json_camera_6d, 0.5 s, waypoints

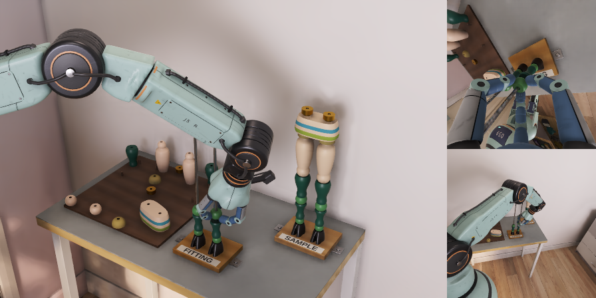R -14 141 1289, -27 59 77, -11 77 -63, 21, tips 0 -20 146, 14 8 144, -17 8 146. Camera 1620, -1 -87 -50
{"arm": {"position": [-0.014, 0.141, 1.289], "rotation": [0.958, 0.249, 0.142, -0.108, 0.772, -0.627], "gripper": 0.021, "thumb": [0.000, -0.020, 0.146], "index": [0.014, 0.008, 0.144], "middle": [-0.017, 0.008, 0.146]}}

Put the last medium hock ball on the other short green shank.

{"arm": {"position": [-0.012, 0.147, 1.291], "rotation": [0.958, 0.250, 0.143, -0.108, 0.772, -0.626], "gripper": 0.026, "thumb": [0.000, -0.024, 0.146], "index": [0.018, 0.010, 0.145], "middle": [-0.019, 0.009, 0.146]}}
